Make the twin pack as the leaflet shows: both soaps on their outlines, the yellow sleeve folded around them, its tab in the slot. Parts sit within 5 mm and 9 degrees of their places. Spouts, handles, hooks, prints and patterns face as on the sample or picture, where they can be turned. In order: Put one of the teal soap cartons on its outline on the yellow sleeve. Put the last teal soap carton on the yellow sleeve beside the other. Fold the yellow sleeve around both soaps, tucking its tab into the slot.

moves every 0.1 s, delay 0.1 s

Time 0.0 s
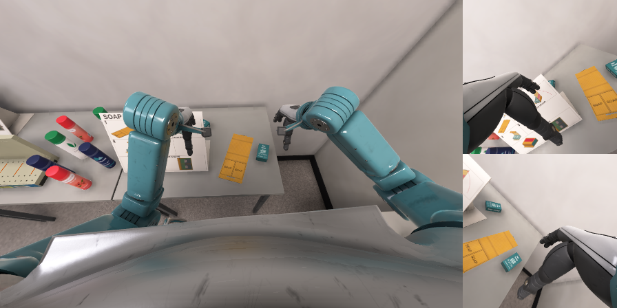C559 R543602335500600500490500600096t515488623i521606624m504606625e603587279 L469597327500600500509500400096t515512623i521394624m504394625e442603264 E495560

hold
E492499
E471496
E441492
E408488
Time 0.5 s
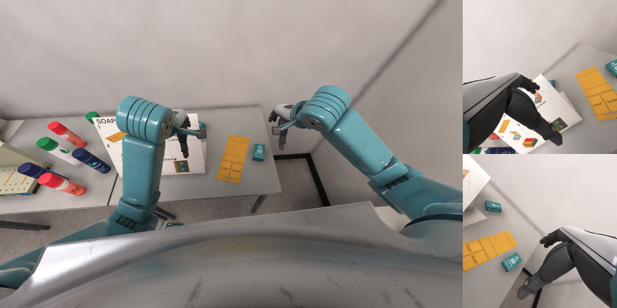C558 R537602337500600500484500599096t515488623i521606624m504606625e600587285 L463597324500600500516500401096t515512623i521394624m504394625e440603260 E491559

E380485
E360483
E350481
E351481
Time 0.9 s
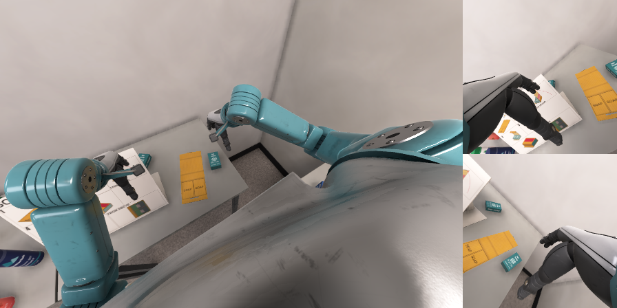C555 R482603340500600500437500577096t515488623i521606624m504606625e562588326 L424598292500600500563500422096t515512623i521394624m504394625e436604225 E461555

E362482
E383485
E412489
E447493
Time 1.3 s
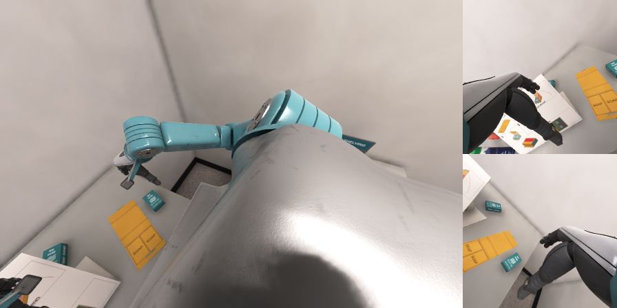C550 R427604310500600500404500530096t515488623i521606624m504606625e501589343 L405600238500600500595500470096t515512623i521394624m504394625e453605189 E428551

hold
hold
hold
hold
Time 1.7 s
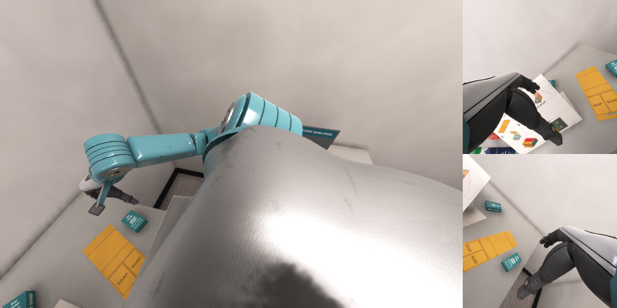C549 R417605299500600500401500517096t515488623i521606624m504606625e487590342 L406600225500600500599500483096t515512623i521394624m504394625e459605183 E420550

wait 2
E501500
E514501
E540502
E574503
E605503
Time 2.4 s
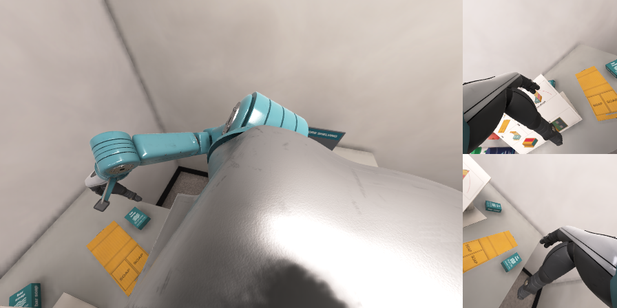C550 R421605304500600500403500522096t515488623i521606624m504606625e493590343 L405600231500600500597500477096t515512623i521394624m504394625e456605186 E423550

E628504
E640504
E639505
E625504
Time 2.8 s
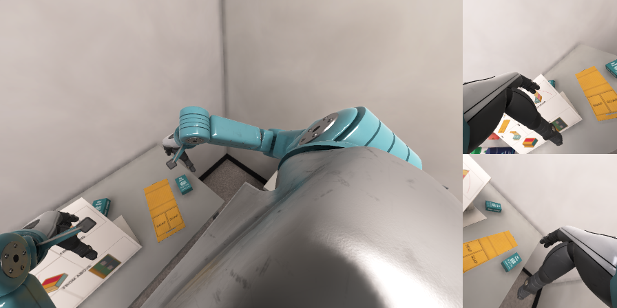C550 R466604335500600500426500567096t515488623i521606624m504606625e548589333 L416600278500600500574500433096t515512623i521394624m504394625e439605214 E452551

E598503
E563502
hold
hold
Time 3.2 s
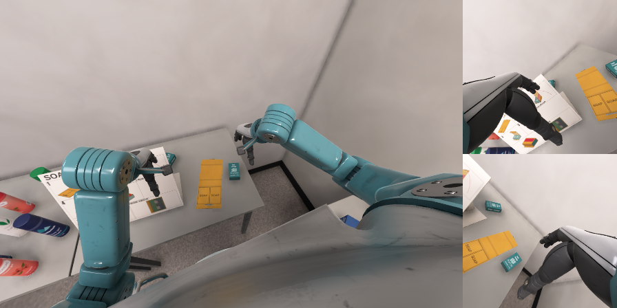C551 R516604340500600500464500593096t515488623i521606624m504606625e588589302 L446599313500600500535500407096t515512623i521394624m504394625e437605245 E479552

hold
hold
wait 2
L505500498500502500500
L511500495500505500500
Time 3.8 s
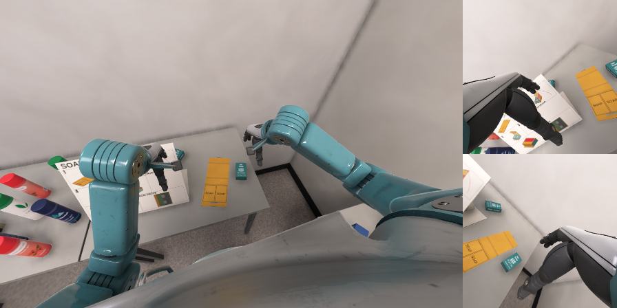C551 R520604340500600500468500595096t515488623i521606624m504606625e591589298 L449599315500600500531500405096t515512623i521394624m504394625e437605248 E482552

L520500491500510500500e500501497
L525500489500514500500e492500499
L521500490500512500500e489499500
L514500493499508500500e491498501
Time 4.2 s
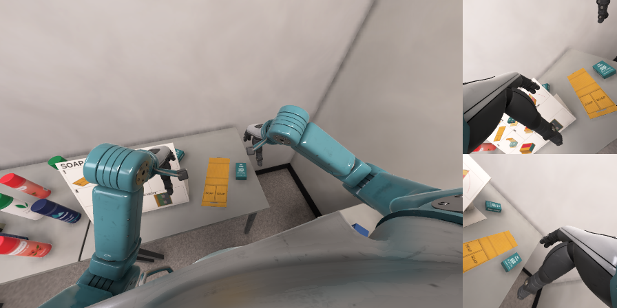C551 R520604340500600500468500595096t515488623i521606624m504606625e591589298 L457599312500600501519501402096t515512623i521394624m504394625e436605247 E482552

L508500496e496499501
hold
hold
hold
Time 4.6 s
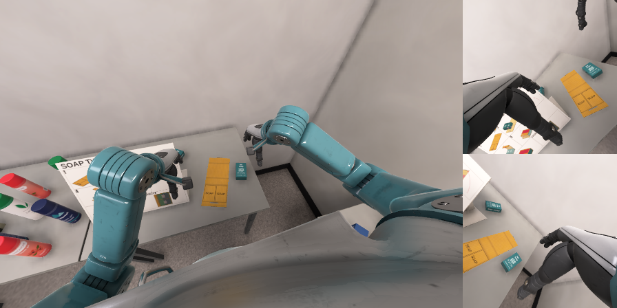C551 R520604340500600500468500595096t515488623i521606624m504606625e591589298 L461599310500600500512500401096t515512623i521394624m504394625e434605248 E482552

B501501501
B505508508
B512520521
L496501501 B520533535
B525542545
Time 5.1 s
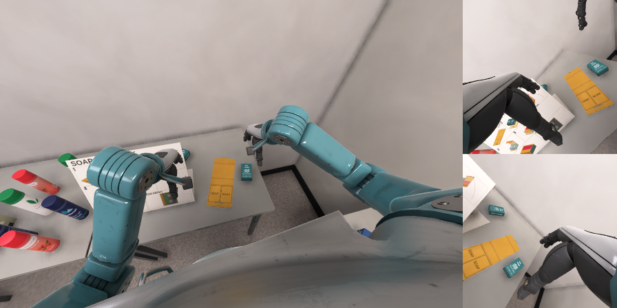C551 R520604340499600500468500595096t515488623i521606624m504606625e592589297 L460599310499600500512500401096t515512623i521394624m504394625e435605248 E482552

B527546548
B525543545
B520535537
B513523525
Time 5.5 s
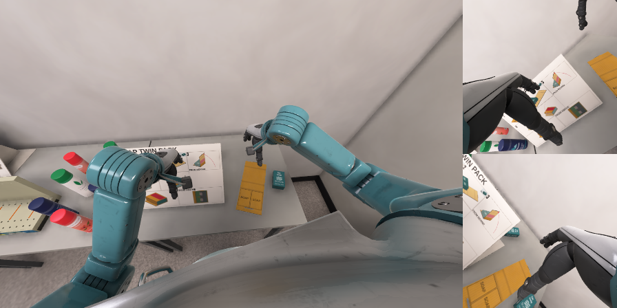C551 R520604340500600500468500595096t515488623i521606624m504606625e595589296 L461600310500600500512500401096t515512623i521394624m504394625e437604248 E482552

B506509511
hold
hold
hold
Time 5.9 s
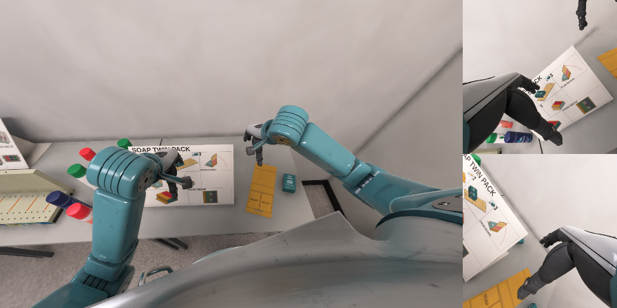C551 R520604340500600500468500595096t515488623i521606624m504606625e590589298 L461599310500600500512500401096t515512623i521394624m504394625e434605248 E482552

hold
hold
hold
hold
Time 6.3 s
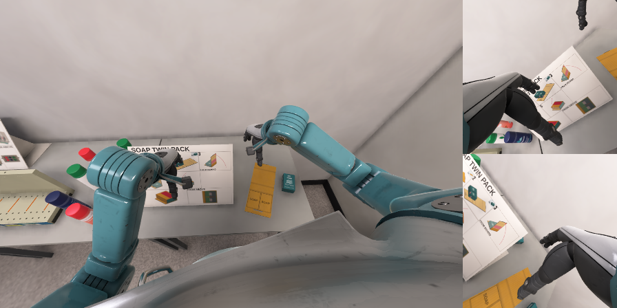C551 R520604340500600500468500595096t515488623i521606624m504606625e591589298 L461599310500600500512500401096t515512623i521394624m504394625e434605248 E482552

R500502500 L500501500e511504497
R499506500e498509499 L499506500e523512494
R500513500e496517498 L500513500e522518494
R501519500e496524498 L501520500e514522496
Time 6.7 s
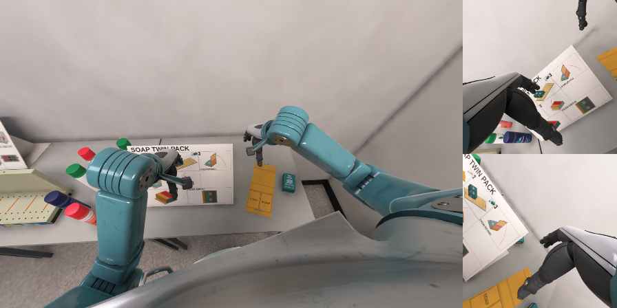C551 R520604339500600500468500595096t515488623i521606624m504606625e591589298 L461600310500600500512500401096t515512623i521394624m504394625e439605246 E482552

R500525500e497527497 L500525501e510524496
R499528500e498528496 L500527500e510526494
R500524500e498526498 L500525500e510524496
R500523500e498525499 L500523500e509523498
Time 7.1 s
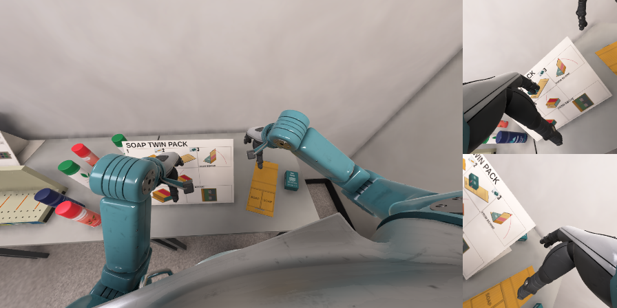C551 R521606338500600500468500595096t515488623i521606624m504606625e590591295 L461601308500600500512500401096t515512623i521394624m504394625e445606242 E482552

R500523500e498525500 L500522500e508523499
R500522500e497525500 L500523500e507523500
R500521500e497525501 L500523501499500500500e505523501
R500521500e497525501 L500524501e502522502
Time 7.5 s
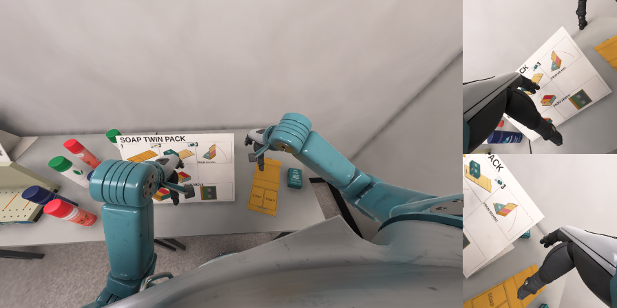C551 R521606336500600500468500595096t515488623i521606624m504606625e590592292 L462602306500600499512499401096t515512623i521394624m504394625e449607239 E482552

R500522500e497525501 L499526502498500499500e500523501
R500522500e497525501 L499527502e499523501
R500521500e497525501 L500525501e500523502
R500522500e497526501 L500526501498500500500e500523501
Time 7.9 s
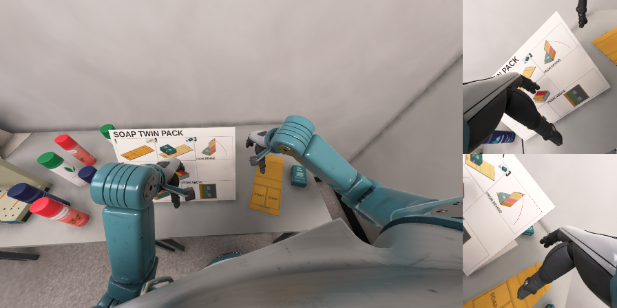C551 R522606334500600500468500595096t515488623i521606624m504606625e590593290 L462603305501600497512497401096t515512623i521394624m504394625e450607238 E482552

R500520500e496525501 L500526501e500522503
R500515500e494525504 L499521502e500521506
R500509500e494519504 L499512501499500499500e501515507
R500503500e495509501
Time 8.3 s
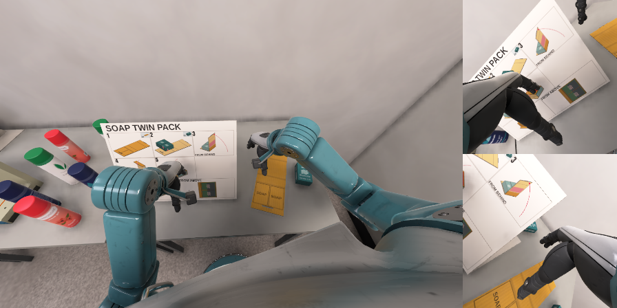C551 R523604331500600500468500595096t515488623i521606624m504606625e589595288 L463604302501600495512495401096t515512623i521394624m504394625e451608236 E482552

L501500500500500500500
hold
hold
hold
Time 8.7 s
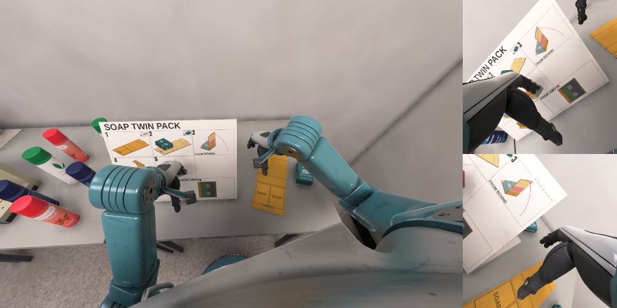C551 R523604331500600500468500595096t515488623i521606624m504606625e588597288 L463603302501600495512495401096t515512623i521394624m504394625e451608237 E482552

hold
Re510491508
Re521478517
Re525469521
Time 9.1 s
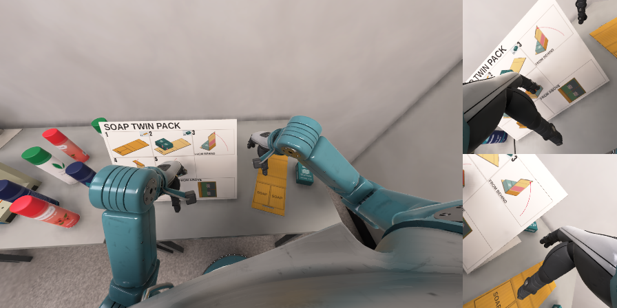C551 R523604331500600500468500595096t515488623i521606624m504606625e590595289 L463603302501600495512495401096t515512623i521394624m504394625e451608237 E482552

Re523467521 L500500500
Re520466520
Re517466519
Re514466517
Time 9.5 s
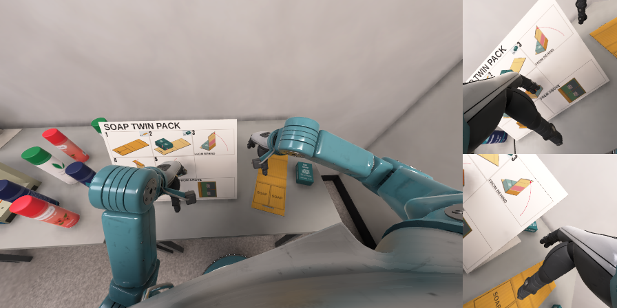C551 R523604331500600500468500595096t515488623i521606624m504606625e599582298 L463603302501600495512495401096t515512623i521394624m504394625e451608237 E482552

Re511468515
Re509469513
Re508470512
Re505472511
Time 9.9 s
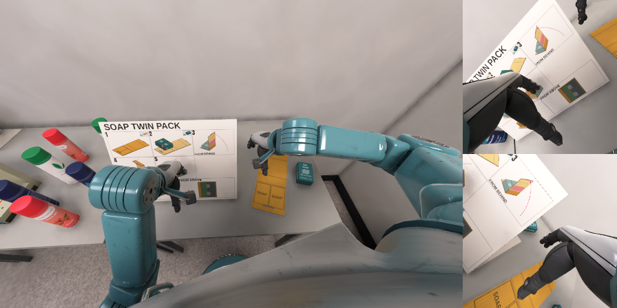C551 R523604331500600500468500595096t515488623i521606624m504606625e604569305 L463603302501600495512495401096t515512623i521394624m504394625e451608237 E482552

hold
hold
hold
R503498502t500501501i500499501m500498500
